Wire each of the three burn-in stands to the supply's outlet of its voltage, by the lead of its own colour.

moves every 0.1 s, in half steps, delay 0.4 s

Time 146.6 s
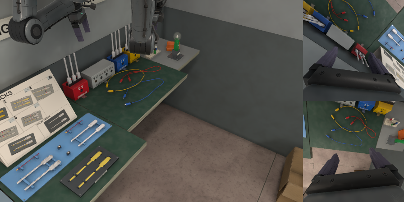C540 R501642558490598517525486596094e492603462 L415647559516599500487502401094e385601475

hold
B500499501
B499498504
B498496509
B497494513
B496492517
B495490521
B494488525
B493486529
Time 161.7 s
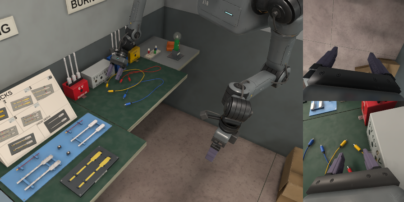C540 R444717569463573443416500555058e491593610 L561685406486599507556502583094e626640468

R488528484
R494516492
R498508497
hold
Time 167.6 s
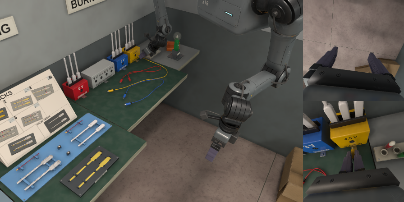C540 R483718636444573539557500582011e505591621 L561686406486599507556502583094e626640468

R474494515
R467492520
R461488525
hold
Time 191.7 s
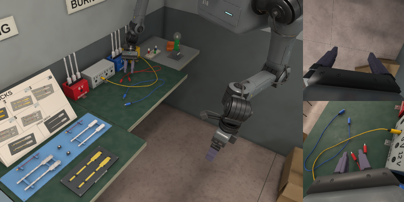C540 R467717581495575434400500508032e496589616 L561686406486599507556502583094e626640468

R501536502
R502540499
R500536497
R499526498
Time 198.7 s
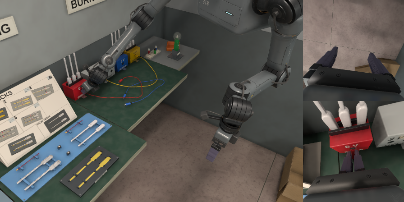C540 R408719536447576537556500583011e490625568 L562685405486599507556502583094e626640468

R490496507
R502498499
R505500496
hold
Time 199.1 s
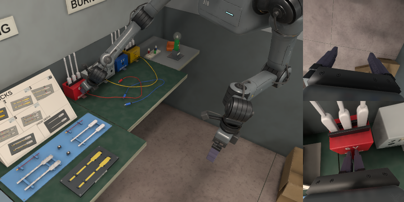C540 R407719537447577536556500583011e489624569 L562685405486599507555502583094e626640468

R503500498
hold
R503500498500500500521
hold
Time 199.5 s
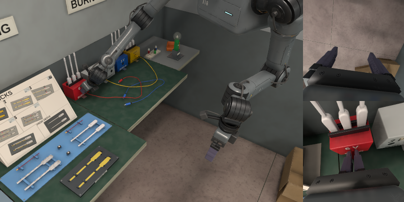C540 R407719537446575537556500583011e489625568 L561686406486599507556502583094e626640468

hold
hold
hold
hold
hold
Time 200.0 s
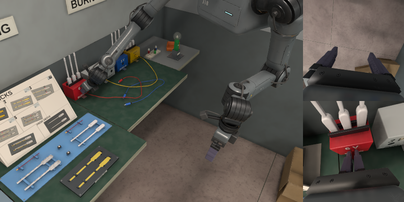C540 R407719537445575537556500583016e489625568 L561686406486599507556502583094e626640468

hold
R506488498
R514476499500496500500
R523472507500486500500
R533476520500478500500
R538484529500470500500
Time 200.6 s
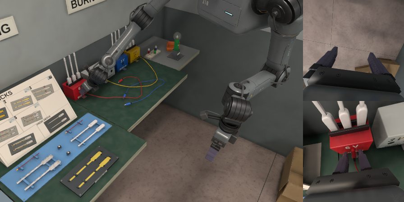C540 R407719536445575537556500583032e489625568 L561686406486599507556502583094e626640468

R538492534500466500500
R538498536500464500500
R539500538500462500500
R540502539500464500500
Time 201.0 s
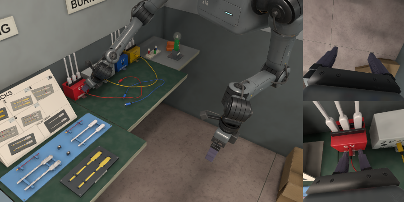C540 R412713538442575532548500588032e491622580 L561686405486599507556502583094e626640468

R539502538500464500500
R536502538500462500500
R536500538500464500500
R538502539500464500500
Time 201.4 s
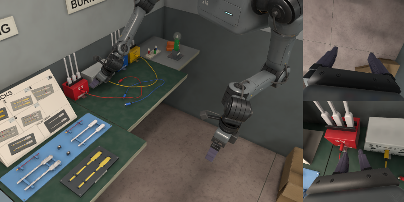C540 R421712546435575515523500597032e492612596 L561686406486599507556502583094e626640468

R536502538500464500500
R536500538500464500500
R538502539500464500500
R538502539500464500500
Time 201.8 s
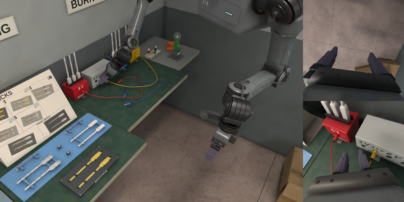C540 R430712555434575497495500600032e494602607 L561686406486599507556502583094e626640468

R538502539500464500500
R536500538498464501500
R539502538497462500500
R538502539500462500500
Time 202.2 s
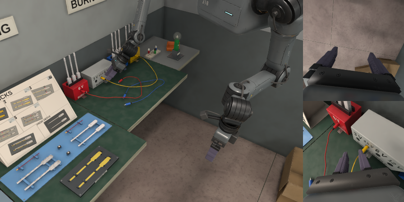C540 R438712563437575479467499594032e497594614 L561686406486599507556502583094e626640468

R538502539500464500500
R536502538500464500500
R538506536500464500500
R532510531500470500500
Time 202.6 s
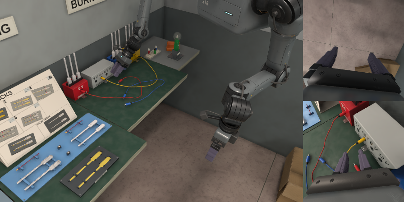C540 R447713572446575461442500581032e499589618 L562686406486599507556502583094e626640468

R524514525500476500500
R515516513500484500500
R508516507500490500500
R502510503
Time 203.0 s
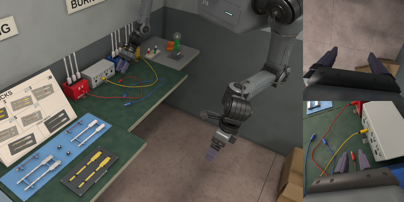C540 R455713580458575448422499562032e500587620 L561686406486599507556502583094e626640468

hold
hold
R492518486
R484534472
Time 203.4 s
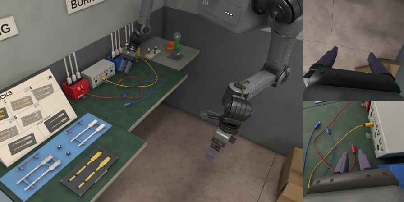C540 R459716584466575443414499551032e501590619 L561686406486599507556502583094e626640468

R482540466499500498500
R482536473
R488526484
R495516491
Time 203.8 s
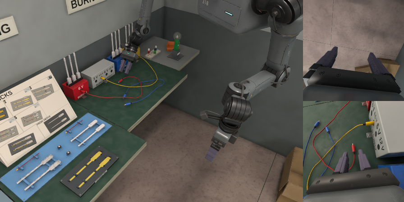C540 R458718583466575443414499550032e501592618 L561686406486599507556502583094e626640468

hold
R500502500
R500500500500500500468
R500500500
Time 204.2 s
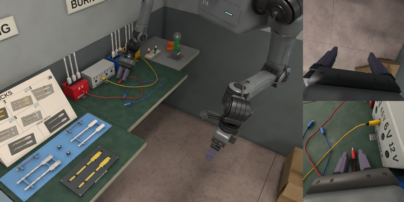C540 R455726577467574442414500550032e500600613 L561686405486599507556502583094e626640468

hold
hold
hold
hold
hold
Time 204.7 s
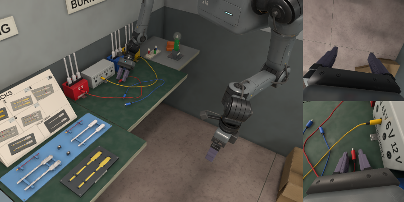C540 R455727577467575442414500550028e500601612 L561686406486599507556502583094e626640468

hold
R500490500500502500500
R500478500500506500500
R498474501500514500500
R500476500500524500500
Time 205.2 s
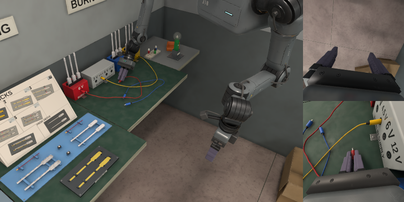C540 R455727577467575442414500550010e500601612 L561686406486599507556502583094e626640468

R500478500500530500500
R499480498500534500500
R499482498500536500500
R499484498500536500500
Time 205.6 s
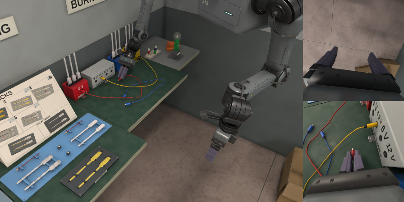C540 R455723577462575445418500557010e500597615 L561686406486599507556502583094e626640468

R499486498500536500500
R499486498500536500500
R498484497500536500500
R498484497500536500500
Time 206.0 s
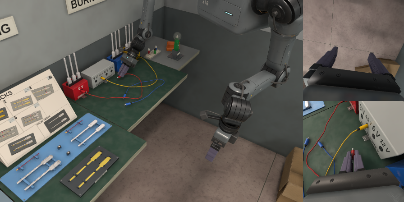C540 R454718577449575457436500577010e501593618 L561686406486599507556502583094e626640468

R496488495500536500500
R492490493501536502500
R490496490501536502500
R490500487500536500500
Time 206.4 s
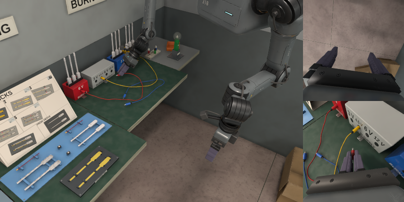C540 R454715576440575473459500591010e502591619 L561686406486599507556502583094e626640468

R489500486500536500500
R489500489500536500500
R490502490500536500500e492522483
R490504493500536500500
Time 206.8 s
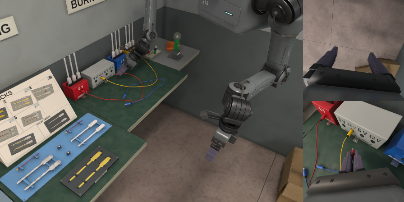C540 R453713574434575491486500599010e502593618 L561686406486599507556502583094e626640468

R486504495500536500500
R487508500500536500500
R486510505500536500500
R488510507500536500500
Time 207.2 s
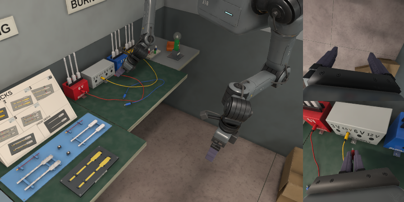C540 R450714572434575509514500599010e501598615 L561686406486599507556502583094e626640468

R489508506500530500500
R490508507500524500500
R492508506502516499500
R494506505502510499500
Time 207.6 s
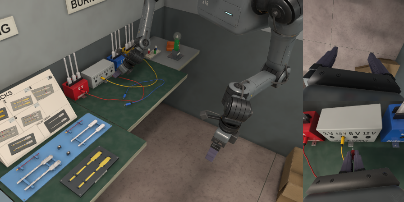C540 R447715572439575527541500591010e501604611 L561686406486599507556502583094e626640468

hold
hold
hold
R486504508
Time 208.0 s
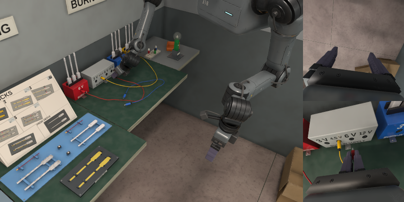C540 R445717574445575537555500583010e503609608 L561686406486599507556502583094e626640468

R473508518
R471504518
R475502517
R480500513
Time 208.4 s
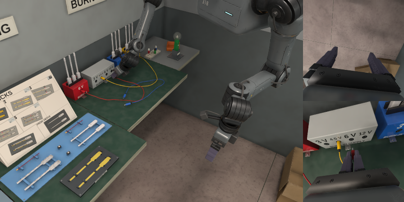C540 R445717574445575538556500583010e503610608 L562686406486599507556502583094e626640468

R487500510
R490498507
R489498509
R489498509
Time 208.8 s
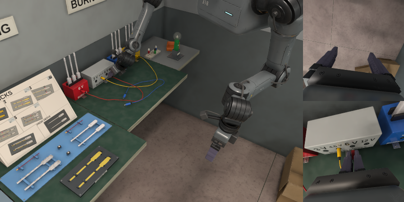C540 R439719578445575538556500583010e503610608 L561686406486599507556502583094e626640468

hold
hold
R484496512
R479494516
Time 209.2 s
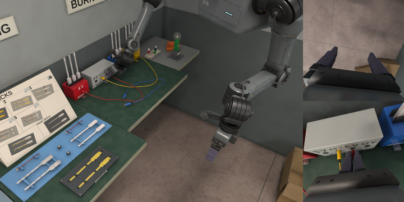C540 R437719579446575537556500583010e503610608 L562686405486599507556502583094e626640468

R475492520
R470488523
R470488523
hold
hold
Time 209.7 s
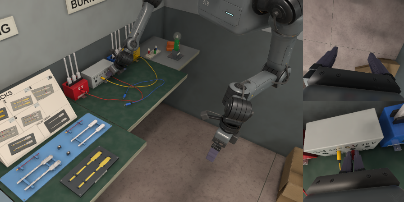C540 R437719579446576537556500583010e503610608 L562685405486599507556502583094e626640468

R476490518502502506500
hold
hold
R490496507
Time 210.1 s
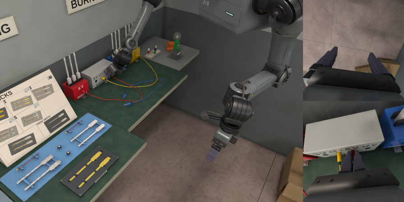C540 R436719580447577536556500583010e503609608 L562685405486599507556502583094e626640468

R502500499
R503500498
hold
hold
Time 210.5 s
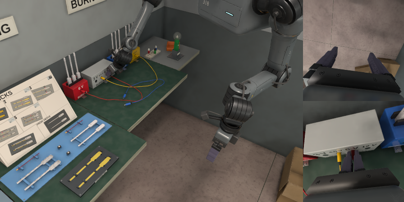C540 R436719580447577536556500583010e503609608 L562685405486599507556502583094e626640468

R503502498500500500521
hold
hold
hold
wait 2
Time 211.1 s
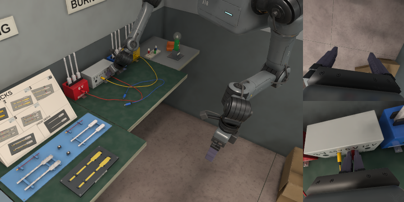C540 R436719580445575537556501583010e503610608 L561686406486599507556502583094e626640468

hold
hold
hold
hold
